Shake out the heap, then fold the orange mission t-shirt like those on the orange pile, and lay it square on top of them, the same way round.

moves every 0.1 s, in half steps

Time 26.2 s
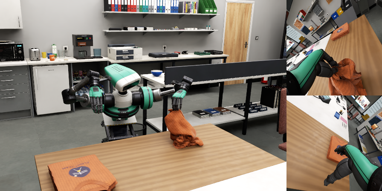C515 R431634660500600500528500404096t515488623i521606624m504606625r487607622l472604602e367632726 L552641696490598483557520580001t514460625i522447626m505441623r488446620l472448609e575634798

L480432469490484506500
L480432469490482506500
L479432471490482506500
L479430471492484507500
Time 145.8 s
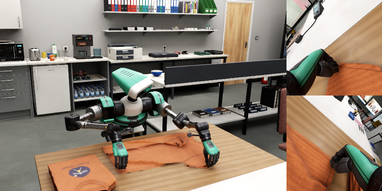C515 R473698597500600500543500410000t515539624i521554626m504552625r487555622l472556610e388657662 L597700611500600500456500590000t516462625i521449626m506452626r487453622l472451609e567671713

Rt500477500i500518499m500522500l501519500
Ri500516499m500515500r501509499l501515499
Rm500510500r500508500l501508499
Ri500505500l500505499
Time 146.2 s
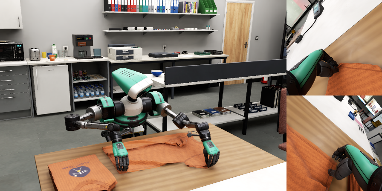C515 R473698597500600500543500410042t515517624i521575626m504574626r488574622l472577610e388657661 L597700611500600500456500590000t516462625i521449626m506452626r487453622l472451609e567671713

Rr500504500
hold
hold
R500502500
R500506500
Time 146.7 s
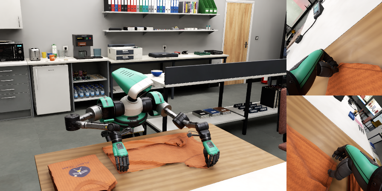C515 R473698597500600500543500410046t515516624i521577626m504577626r488578622l472579609e388657661 L597700611500600500456500590000t516462625i521449626m506452626r487453622l472451609e567671713

R502512501
R502512501
R502510501
hold
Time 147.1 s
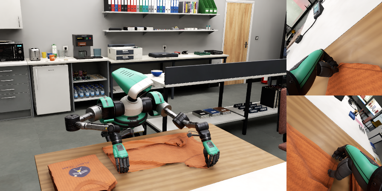C515 R473701597500600500543500410046t515516624i521577626m504577626r488578622l472579609e388657661 L597700611500600500456500590000t516462625i521449626m506452626r487453622l472451609e567671713

hold
hold
R500502500
R500504500
R500504500
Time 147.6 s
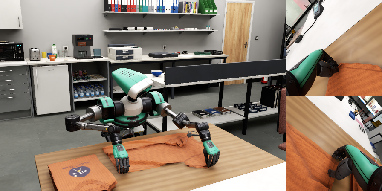C515 R473701597500600500543500410046t515516624i521577626m504577626r488578622l472579609e388658661 L597700611500600500456500590000t516462625i521449626m506452626r487453622l472451609e567671713

R500502500
hold
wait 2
R500502500
R500504500
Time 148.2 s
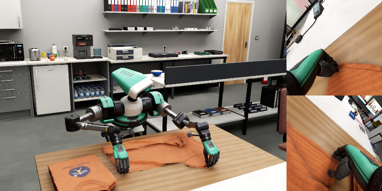C515 R473702597500600500543500410046t515516624i521577626m504577626r488578622l472579609e388658661 L597700611500600500456500590000t516462625i521449626m506452626r487453622l472451609e567671713

hold
hold
Rt500503501i500496500m500497500r500497500l500498500
Rt500505501i500494500m500494500r500495500l500495500
Rt500505500i500494499r500495500l500495500
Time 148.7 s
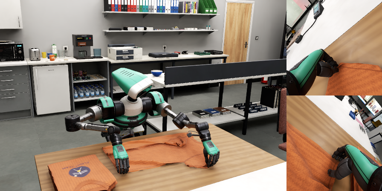C515 R473702597500600500543500410041t515517625i521573626m504574626r488575622l472577609e388658661 L597700611500600500456500590000t516462625i521449626m506452626r487453622l472451609e567671713

Rt500506500i500493500m500494500r500494500l500495500
Rt500506500m500494500r500494500l500495500
Ri500495500m500494500r500494500l501495500
Rt500506500i500493500m500494500r500494500l501495500
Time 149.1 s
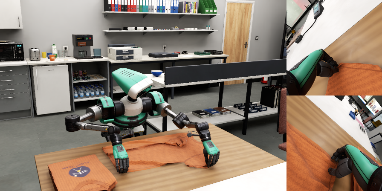C515 R473702597500600500543500410029t515522625i521566626m504566626r488567622l472570609e388658661 L597700611500600500456500590000t516462625i521449626m506452626r487453622l472451609e567671713

Rt500507500m500494500r500494500l500495500
Rt501507500i500494500m500494500r500494500l500495500
Rt501507499i500493499m500494499r500494500l500495500
Rt500508499i500493499m500494499r500494500l500495500
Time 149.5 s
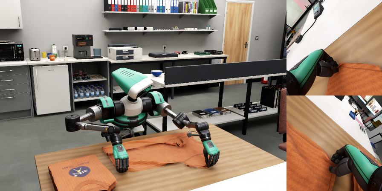C515 R473702597500600500543500410015t515528625i521558626m504559626r488560622l472564609e388658661 L597700611500600500456500590000t516462625i521449626m506452626r487453622l472451609e567671713

Ri500494500m500494500r500494500l500495500
Rt500506500i500496500m500495500r500494500l500495500
Rt500506500i500495500m500495500r500494500l500495500
Rt500507500i500494499m500494500r500494499l500495500
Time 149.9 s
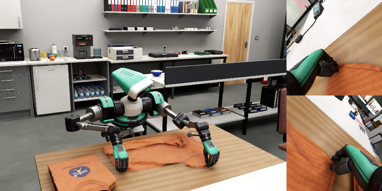C515 R473702597500600500544500410005t515533625i522553626m504553626r488552622l472557609e388658661 L597700611500600500456500590000t516462625i521449626m506452626r487453622l472451609e567671713

Rt500508499m500494499r500495499l500495500
Rt502516495i499491497m501495498l500493500
Rt503531488i497484493m501491495
Rt505542479i496477489m502488493
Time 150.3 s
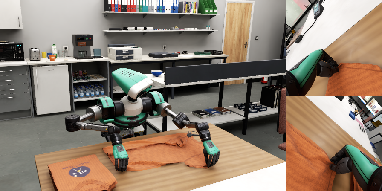C515 R473702597500600500543500410002t515534626i524550626m503551627r488547621l472550610e388658661 L597700611500600500456500590000t516462625i521449626m506452626r487453622l472451609e567671713

Ri494479490
hold
Ri495479490
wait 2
R500482496 L500482500
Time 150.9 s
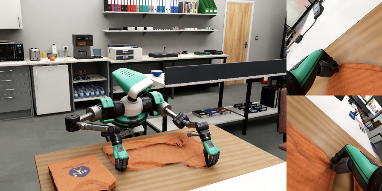C515 R474702597500600500543500410001t514535625i522549625m504552627r488548621l472549609e388658661 L597700611500600500456500590000t516462625i521449626m506452626r487453622l472451609e567671713

R500464491e506484496 L500466500
R505464482 L500466500
R509480478 L499480502
R512492472 L499492502
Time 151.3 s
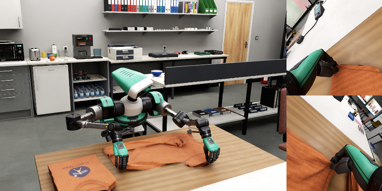C515 R474696594500600500543500410001t514535625i522549625m504552627r488548621l472549609e391656660 L597694611500600500456500590000t516461625i521449626m506452626r487453622l472451609e567668712

R511494470 L499492502
R510492471 L499490502
R510492476 L498490504
R506494483 L499494502
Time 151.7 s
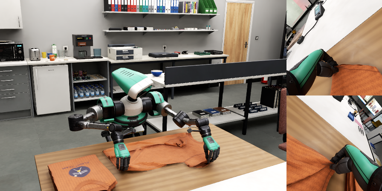C515 R477695588500600500543500410001t514535625i522549625m504552627r488548621l472549609e395655658 L596693611500600500456500590000t516461625i521449626m506452626r487453622l472451609e567668712

hold
hold
hold
hold
hold
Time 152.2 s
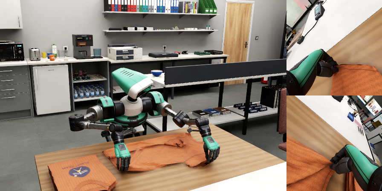C515 R477695587500600500543500410001t514535625i522549625m504552627r488548621l472549609e396655657 L596693611500600500456500590000t516461625i521449626m506452626r487453622l472451609e567668712

R498496504 L488474519
R495490509 L478446538
R493482514 L468424558
R494480517 L463420568
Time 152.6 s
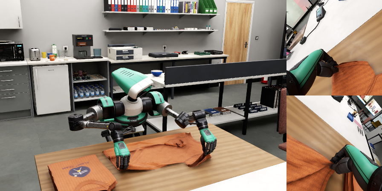C515 R476693589500600500543500410001t514535625i522549625m504552627r488548621l472549609e395655658 L592682619500600500457501590000t516461625i521449626m506452626r487453622l472451609e571671716

R493482519 L460418574e535506532
R490482520 L459418576
R488480519 L458422577
R490478520 L457426579
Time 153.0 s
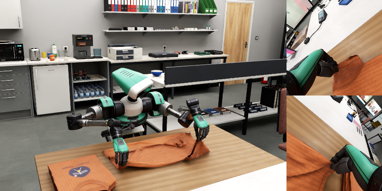C515 R474689592500600500543500410001t514535625i522549625m504552627r488548621l472549609e392654659 L583666635500600499456501590000t516461625i521449626m506452626r487453622l472451609e578672722

R489482521e486488509 L457432579
R489484521 L458442582e522488523
R489488521 L458460582e534486535
R490494520 L462480577e538486544
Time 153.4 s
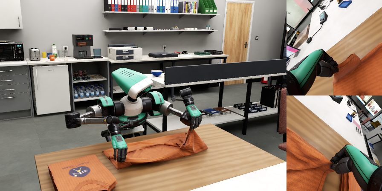C515 R472687597500600500543500410001t514535625i522549625m504552627r488548621l472549609e389653661 L575657651501600499457501590000t516461625i521449626m506452626r487453622l472451609e582670727

L474492550e525490531
L489496521
R499502502 L498500504
hold
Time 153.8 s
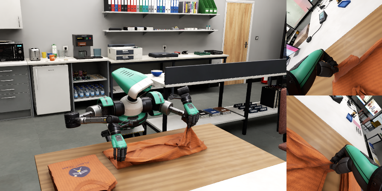C515 R472687598500600500543500410001t514535625i522550625m504552627r488548621l472549609e388653662 L573656655500600500457500590000t516461625i521449626m506452626r487453622l472451609e586669731

hold
hold
hold
L499498502
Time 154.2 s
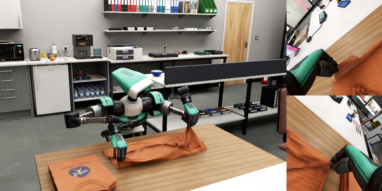C515 R472686598500600500543500410001t514535625i522550625m504552627r488548621l472549609e388653662 L573656655500600500457500590000t516461625i521449626m506452626r487453622l472451609e586668731

hold
R500498500
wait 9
R501498498 L501498498 B499500500
R502498496 L503498495 B498500500
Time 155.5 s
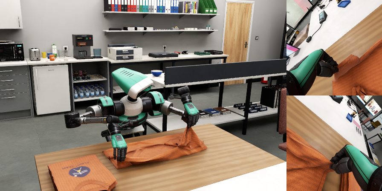C515 R472686597500600500543500410001t514535625i522550625m504552627r488548621l472549609e388653662 L573656655500600500457500590000t516461625i521449626m506452626r487453622l472451609e586668731

R504498493 L504498493 B496500500
R505498489 L505500491 B494500500
R507500486 L505500487 B492500500
R508498484 L506498483 B490500500
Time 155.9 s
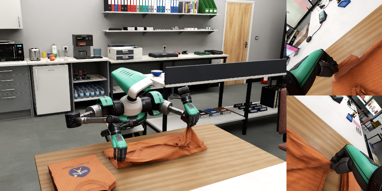C515 R472686597500600500543500410001t514535625i522550625m504552627r488548621l472549609e389653663 L573656655500600500457500590000t516461625i521449626m506452626r487453622l472451609e584668732

R507498481 L508498480 B489500500
R511498479 L511498479 B488500500
R513498475 L512498477498500499500 B487500500
R514498473 L514500473 B485500500
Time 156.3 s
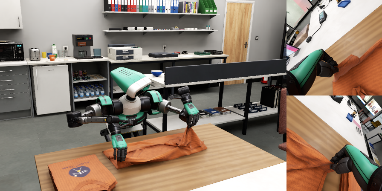C515 R472686597500600500543500410001t514535625i522550625m504552627r488548621l472549609e391653665 L573656654500600500457500590000t516461625i521449626m506452626r487453622l472451609e581666734

R514498473 L512498472 B484500500
R515496472 L512498472 B483500500
R514498469 L515498472 B483500500
R516500470 L516500470 B482500500
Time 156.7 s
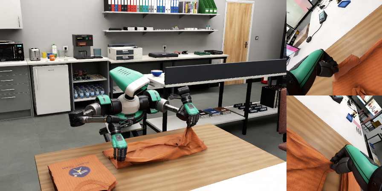C515 R472686597500600500543500410001t514535625i522550625m504552627r488548621l472549609e393653668 L573656655500600500457500590000t516461625i521449626m506452626r487453622l472451609e576664738

R516500470 L516498468 B482500500
R516498470 L514498469 B482500500
R514496469 L516498470 B483500500
R516498468e531492491 L514500469 B483500500
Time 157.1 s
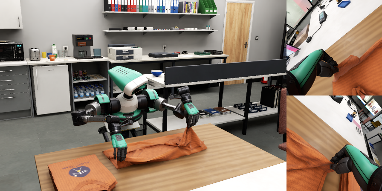C515 R472686597500600500543500410001t514535625i522550625m504552627r488548621l472549609e397653673 L573656655500600500457500590000t516461625i521449626m506452626r487453622l472451609e570662741

R516500470 L516500470 B484500500
R513498471 L512500472 B484500500
R512496472 L513496475 B485500499
R513498475 L512500477 B486500499
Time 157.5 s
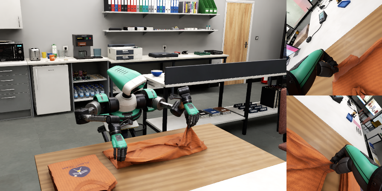C515 R472686597500600500543500410001t514535625i522550625m504552627r488548621l472549609e400651677 L573656654500600500457500590000t516461625i521449626m506452626r487453622l472451609e565659744

R511498479 L511498479 B487500500
R510500480 L511500479 B489500501
R509498482 L509500482 B490500500
R507498486 L507498486 B492500500
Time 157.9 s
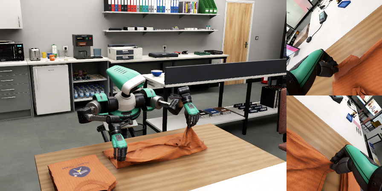C515 R472686597500600500543500410001t514535625i522550625m504552627r488548621l472549609e404651680 L573656654500600500457500590000t516461625i521449626m506452626r487453622l472451609e560656746

R505498489 L505500489 B493500500
R504498493 L504498493 B495500500
R503498495
L501498498
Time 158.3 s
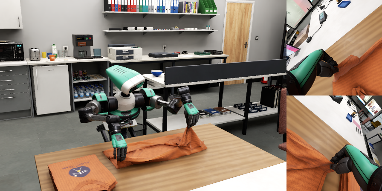C515 R472686597500600500543500410001t514535625i522550625m504552627r488548621l472549609e406651682 L573656655500600500457500590000t516461625i521449626m506452626r487453622l472451609e558655747

hold
hold
hold
L499498502
